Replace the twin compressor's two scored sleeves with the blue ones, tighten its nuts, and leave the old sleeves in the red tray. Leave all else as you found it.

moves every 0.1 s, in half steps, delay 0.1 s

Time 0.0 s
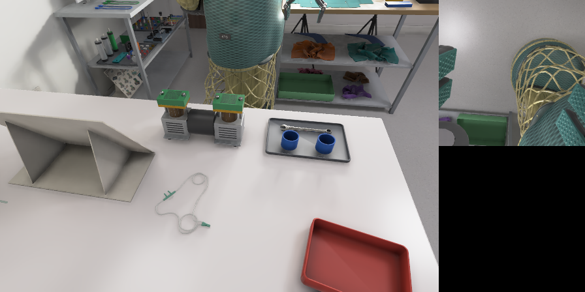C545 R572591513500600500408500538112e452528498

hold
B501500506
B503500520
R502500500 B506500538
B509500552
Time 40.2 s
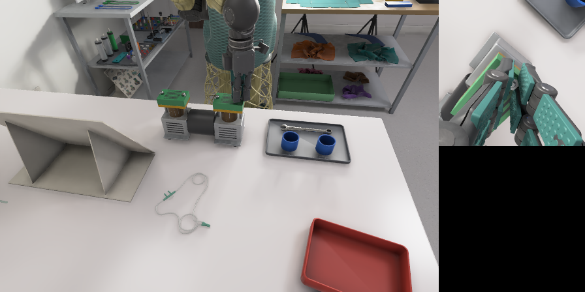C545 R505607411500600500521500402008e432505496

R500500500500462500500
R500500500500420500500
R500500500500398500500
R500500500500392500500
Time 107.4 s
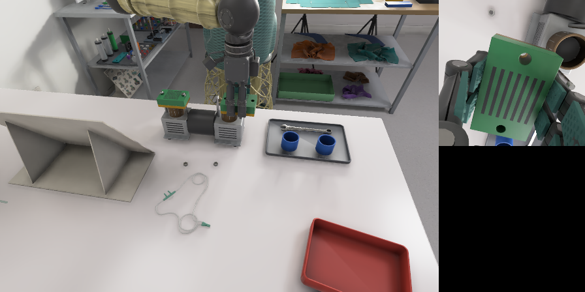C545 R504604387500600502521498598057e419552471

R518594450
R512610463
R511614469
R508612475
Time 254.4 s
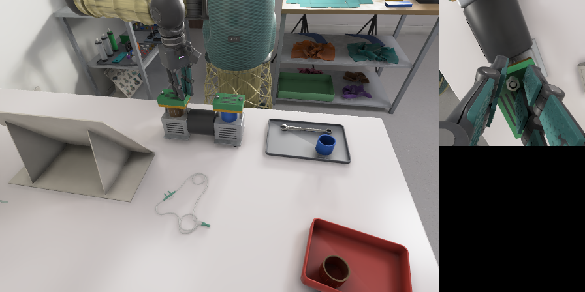C545 R460606420500600500420501441020e370556499

R500500500500598500500
R500500500500600500500
R500498500500600500500
R502498500500600500500
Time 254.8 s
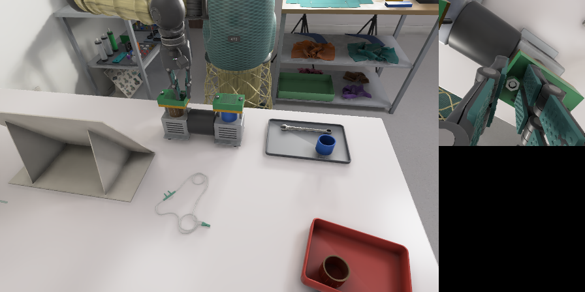C545 R460606420500600500400500508020e370552500

R502498500500602500500
R500500500500602500500e503484505
R500500500500600500500
R500498500500600500500
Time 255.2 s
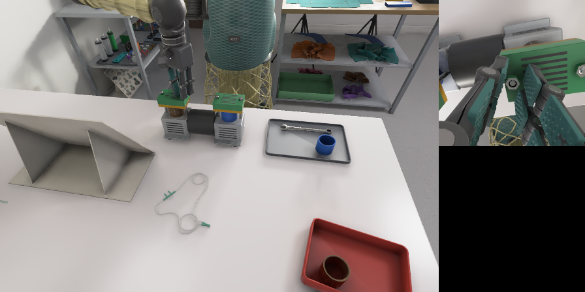C545 R461606420500600500435500576020e371548501

R500498500500602500500
R500498500500604500500
R500500500500604500500
R502500500500604500500
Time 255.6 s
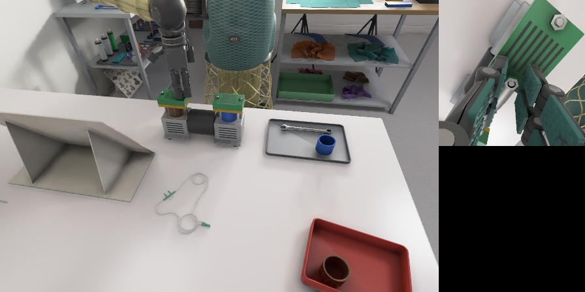C545 R460606420500600500507500600020e373541503

R502498500498606500500e507478507
R500498500498606500500
R500500500500606498500
R502498500500604498500
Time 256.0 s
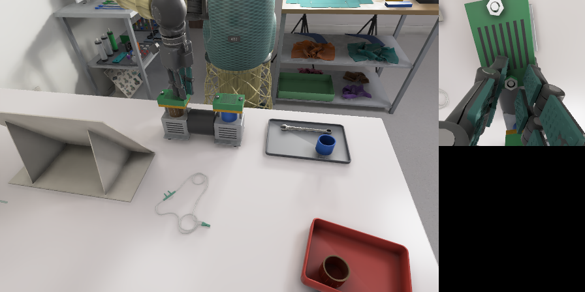C545 R460607420500600500577500564020e375536504

R502498502500604500500
R500498500500604500500
R500498500500606500500
R500498500500606500500
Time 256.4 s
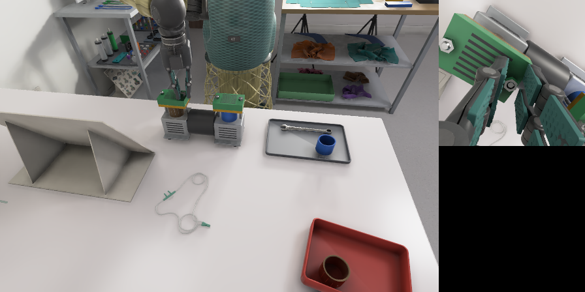C545 R461606420500600500599500489020e379528506

R500498500500606500500
R502500500500604500500
R502500500500604500500
R500498500500606500500e524464512
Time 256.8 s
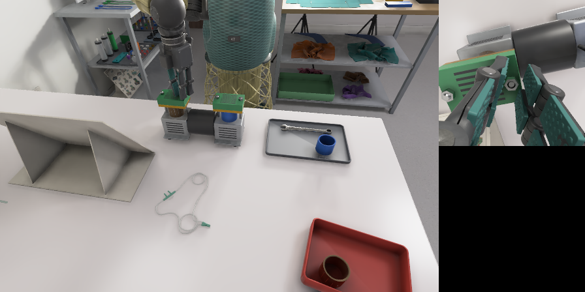C545 R461607420500600500561500421020e385519509

R500498500500584500500
R500498500500542500500
R500500500500512500480
R500500500
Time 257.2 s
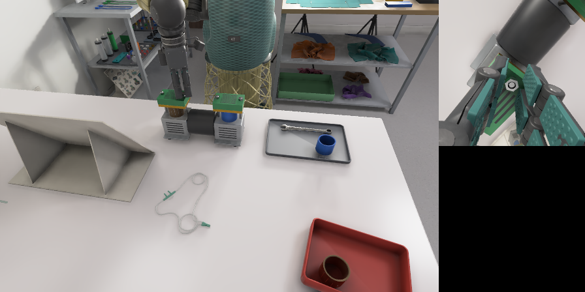C545 R461606420500600500516500401019e388515510

hold
hold
R502498500500480500500
R502498500500438500500
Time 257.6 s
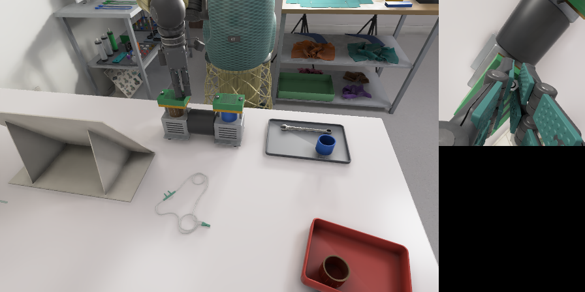C545 R460606420500600500518500402008e387516510

R502498500500408500500
R502498500500398500500
R502500500500398500500
R502500500500398500500
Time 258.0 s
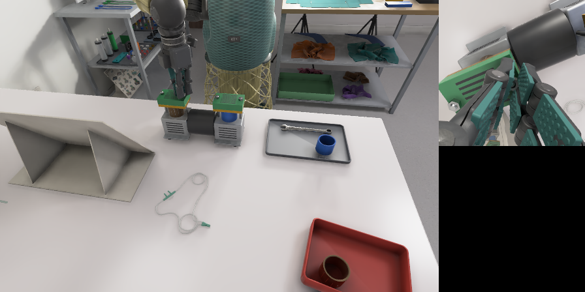C545 R460606420500600500575501434008e382523507

R502500500500398500500
R502500502500398500500
R502500500500398500500
R502500500500398500500
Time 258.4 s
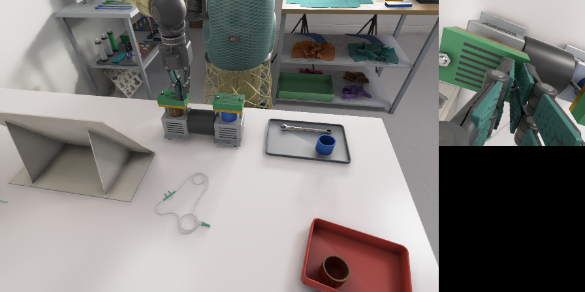C545 R460606420499600500600501506008e378531505

R502500500500398500500e481540489
R502500500500398500500
R502500502500398500500
R502500502500400500500
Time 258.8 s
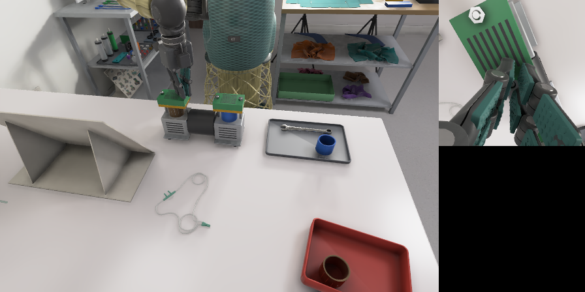C545 R460606420499600499567501574008e374538504

R502500500502398500500
R502500500502398500500
R502500500500398500500
R502500502500398500500
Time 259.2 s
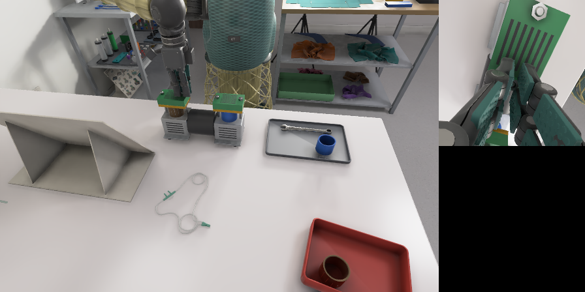C545 R460606420500600500496500600008e372544502

R502500502500398500500e491530493
R502498502500398500500
R502496502500398500500
R502492502500398500500
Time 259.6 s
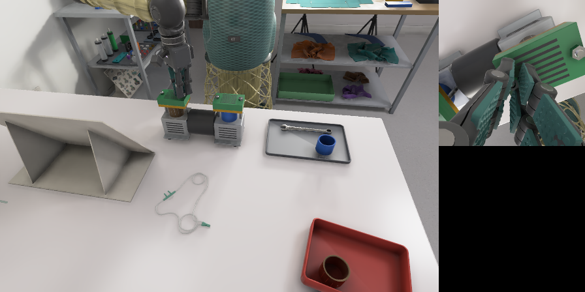C545 R460606420500600500427501569008e371550501

R502492500500418502500
R502498500500458502500
hold
hold
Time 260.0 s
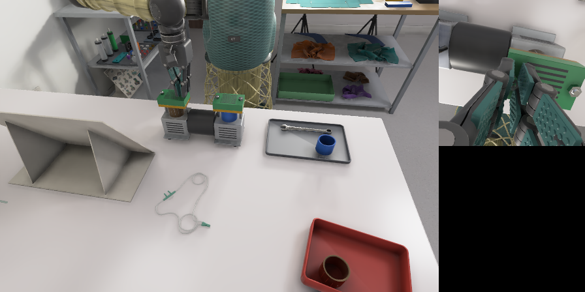C545 R461605420500600500404500527008e370551500

hold
R502492500
R501484496500504500500
R500480472500528500500
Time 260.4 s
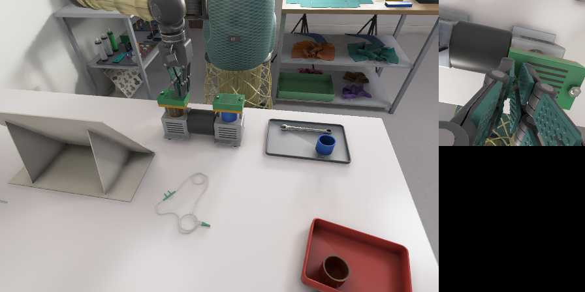C545 R460603420500600500404500529008e371550500

R501482443500556500500e532490477
R500492423500576500500
R500506419500584500500
R499526427498590500500
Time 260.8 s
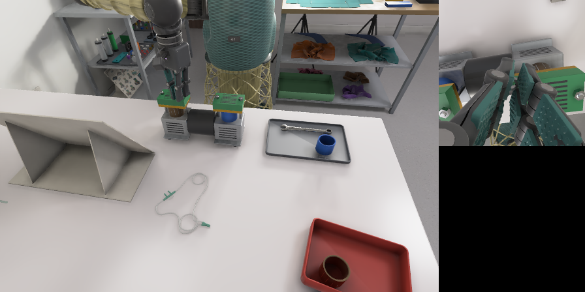C545 R460602405500600501431499573008e380548494

R500548437498590500500
R500566449498590500500
R501576456498590502500
R500580460498590502500
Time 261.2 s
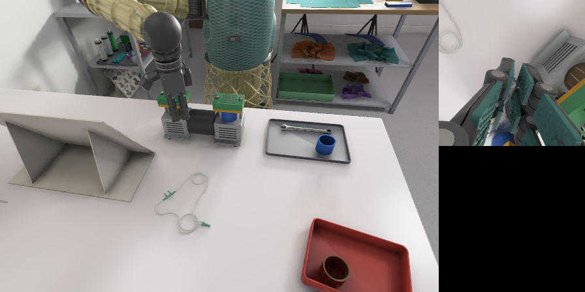C545 R460615393500600501493499600008e387551488

R500580460498590500500
R498582459498590500500
R500582462498588500500
R499580467498574500500
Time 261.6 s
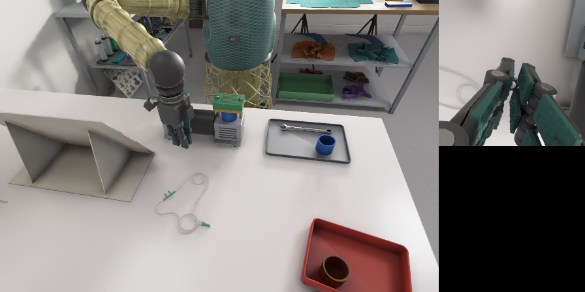C545 R460633384500600501557499582008e393556482

R500578476498556500500
R500556486498530500500
R501534496
R502518502
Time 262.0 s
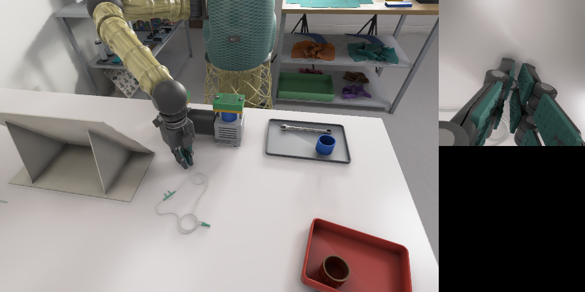C545 R460645380500600500576500565008e395561479

R502514502
hold
R500504500500502500500
hold
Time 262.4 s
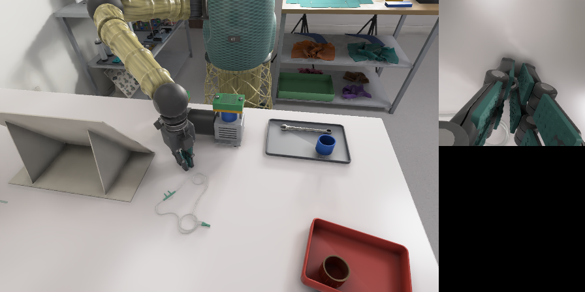C545 R460647380500600500576500564008e395562479

hold
R500502500
R500502500500500500514
hold
hold
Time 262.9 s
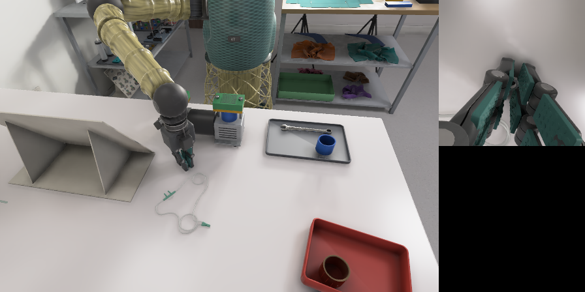C545 R460646380500600500577500564021e395562479

hold
R502500502
R502492502
R502474502500502500518
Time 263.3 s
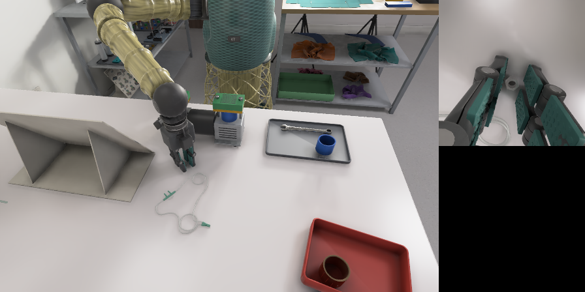C545 R460646380500600500577500564022e395561479

R499442508500516500500e492476511
R493416517500536500500
R487404530500558500500
R484400540500572500500
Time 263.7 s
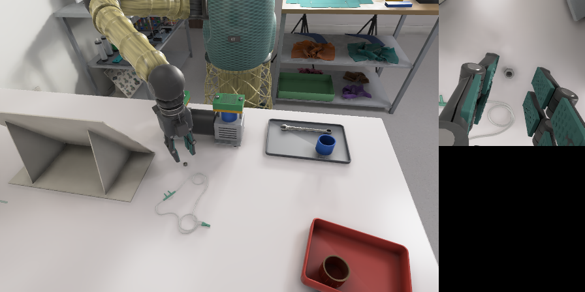C545 R458630384500600500591500542040e392552483

R480402548500578500500
R478406553502580498500
R475412559502580498500
R474418565502580500500
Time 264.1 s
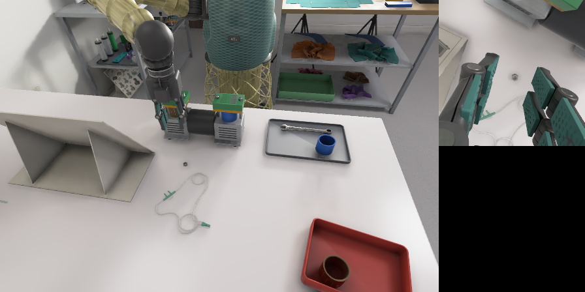C545 R454609395500600499599500483040e386537495

R470440574502580500500
R464466586502580498500
R462486589502576498500
R462494585502568500500
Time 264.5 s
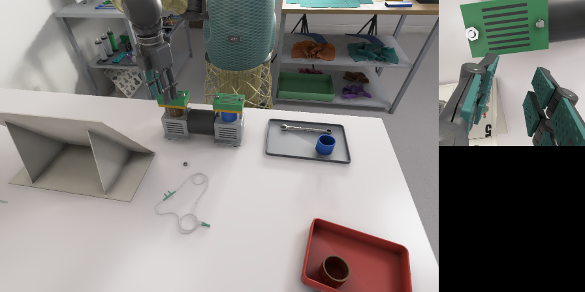C545 R446601413500600499572499431040e376526511

R474498565502550500500
R486500540502532500500
R493502517502516500500
hold
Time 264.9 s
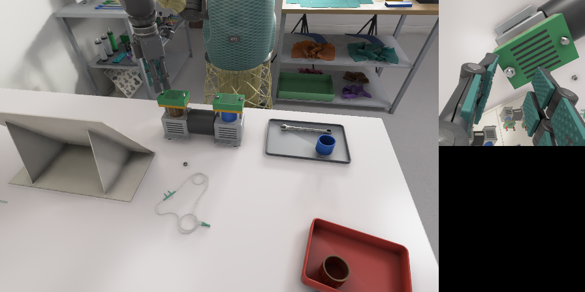C545 R442600423500600499551500414040e371523519

hold
R500500500
R500502500500500500481
R504516503
R506530503
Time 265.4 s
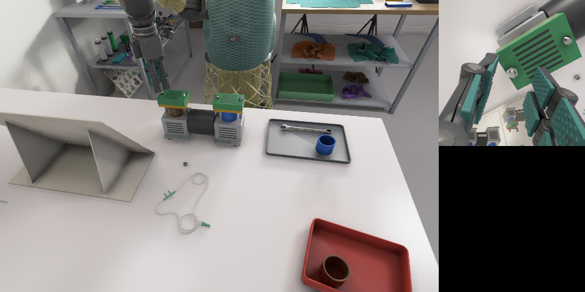C545 R442601423500600500550500414028e371523519

R504530503
R500522500
R500512500
R502508500
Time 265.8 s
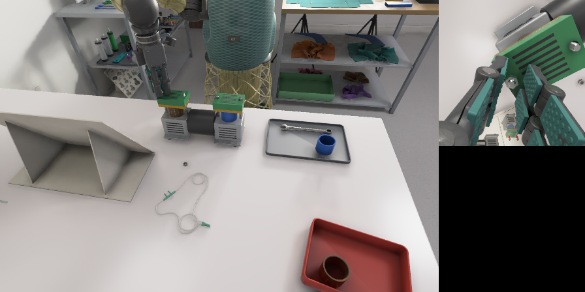C545 R442607423500600500550500414021e371524518

hold
hold
R502502500500500500479
hold
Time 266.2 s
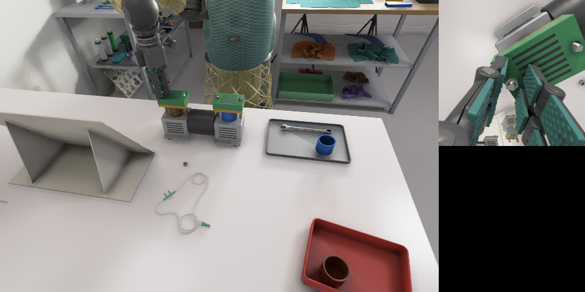C545 R442607423500600500550500414021e371525517

hold
hold
hold
hold
R502500502500476500500
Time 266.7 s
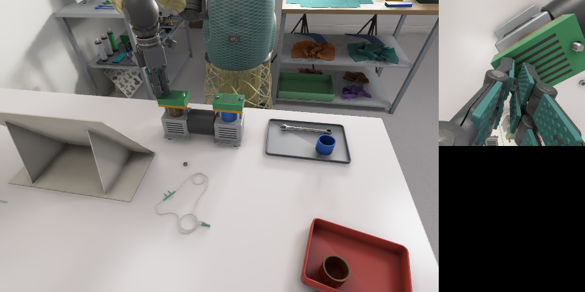C545 R442607423500600500550500414008e371525517

R502500502500434500500e483528493
R502500502500404500500
R502500500500394500500
R504500501500392500500
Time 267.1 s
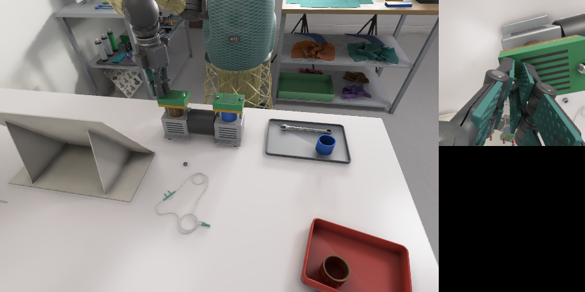C545 R442607423500600500587500451008e367531516

R504500501500394500500
R502500502500394500500
R502500502500392500500e485536492
R502500502500392500500
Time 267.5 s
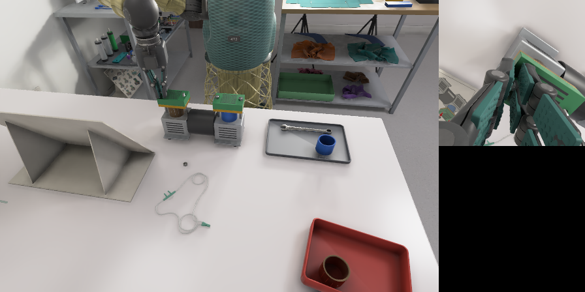C545 R442607423500600500596500528008e364537515

R504500501500392500500
R504500501500394502500
R504500503500396500500
R502500502502398500500e491530493
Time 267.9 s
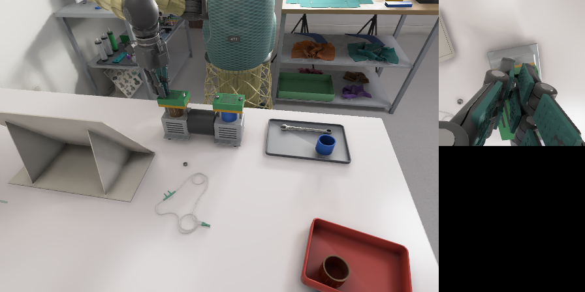C545 R442607423499600499546501589008e362543514

R502502502502398500500
R504502503500398500500
R504502503500398500500
R504502503502396500500
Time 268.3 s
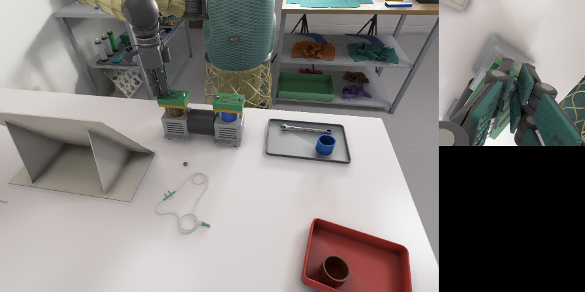C545 R442607423500600499472501596008e360548512

R504502503502396500500
R504502503500398500500e493526495
R504502503500398500500
R504502503500398500500
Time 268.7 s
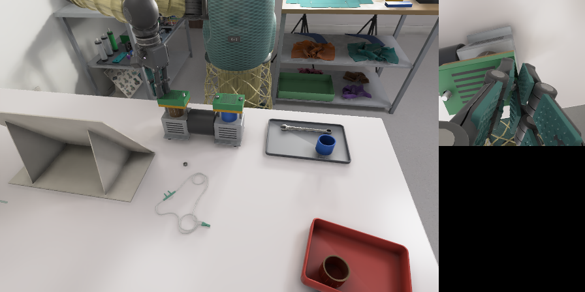C545 R442607423500600499413500549008e359553511

R504502503500398500500
R504502503502398500500
R504502503502398500500e497522493
R504502503500402500500
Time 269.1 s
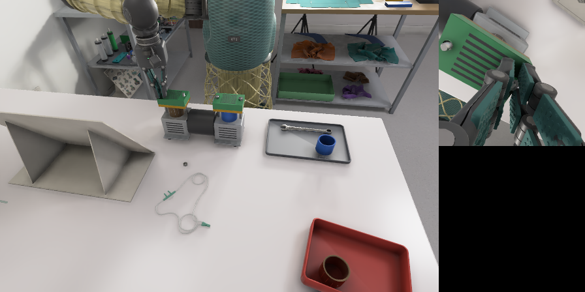C545 R442607423500600500403500474008e359556510

R504502503500432500500
R504502503500472500500
hold
hold
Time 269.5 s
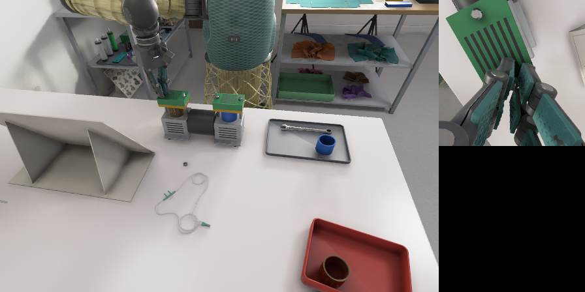C545 R442607423500600500421500439008e358558510

R502502500
R502502500500500500512
hold
hold
hold
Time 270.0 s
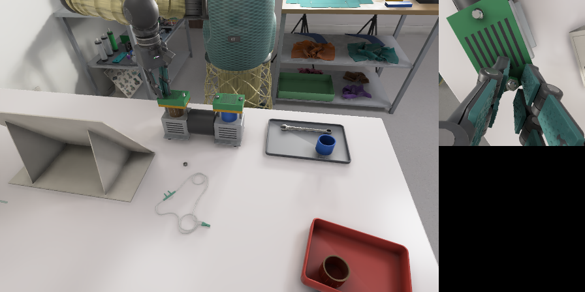C545 R442607423500600500421500439020e358558510

R500502500500506500500
R500500500500542500500
R500500500500580500500e502490502
R502502500500598498500
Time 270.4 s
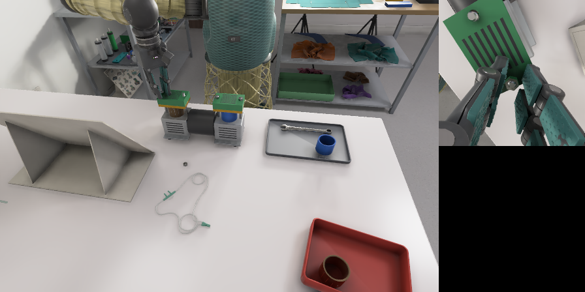C545 R442607423500600500410500457020e359557510

R502502500500602498500
R500500500500600500500
R500500498500600500500
R500500498500602500500e504486503
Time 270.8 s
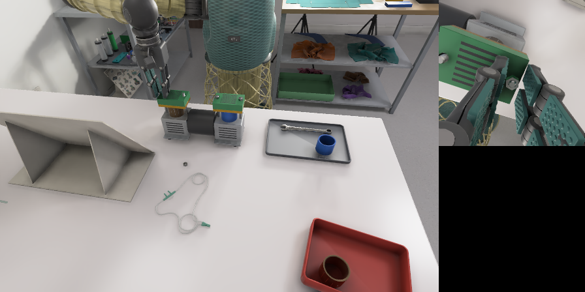C545 R442607423500600500405500532020e359552511

R500500500500602500500
R500500500500600500500
R502500500500600500500
R502500500500602500500
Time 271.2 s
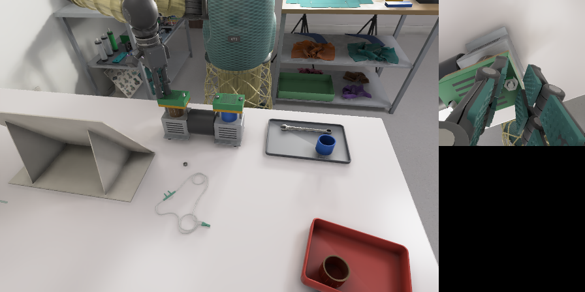C545 R442607423500600500454500589020e361548512

R502500500500600500500e506484503
R502500500500600500500
R500500500500600500500
R500500500498602500500
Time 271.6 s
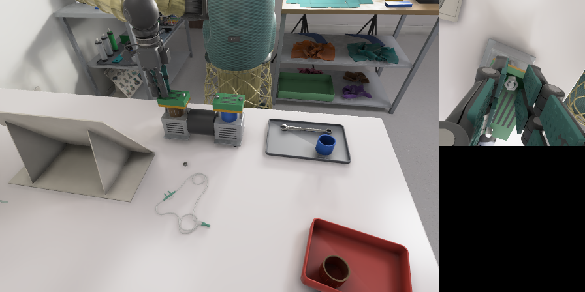C545 R442607423500600500529500596020e362544513

R500500500500604500500
R502500500500606500500
R502500498500606500500e509476505
R502500498500604500500
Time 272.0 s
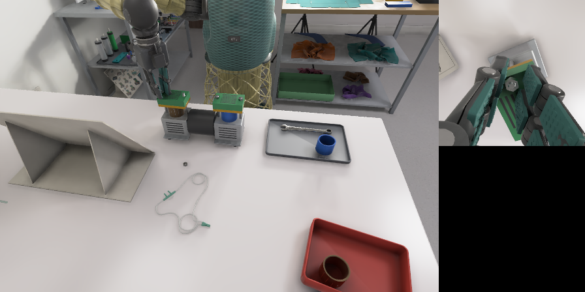C545 R442607423500600500588500547020e364538514

R500500500500606500500
R500500500498606500500
R500500500498604500500
R500500500500606500500e513474506
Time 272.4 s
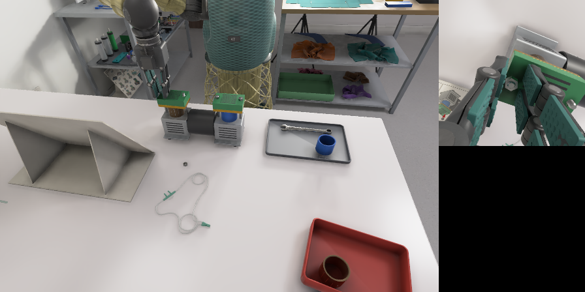C545 R442607423500600500595500469020e367531516

R502500500500606500500
R502500500500606500500
R502500500500604498500
R502500500500588500500
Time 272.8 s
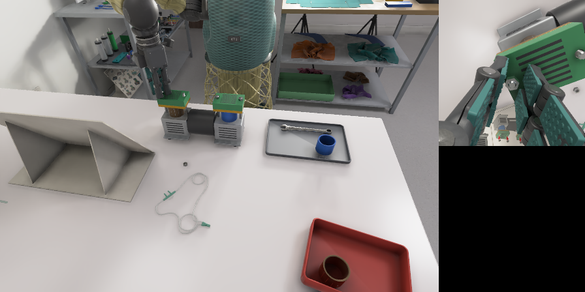C545 R442607423500600500543500410020e371524518

R500500500500548500500
hold
hold
R500500500500500500480
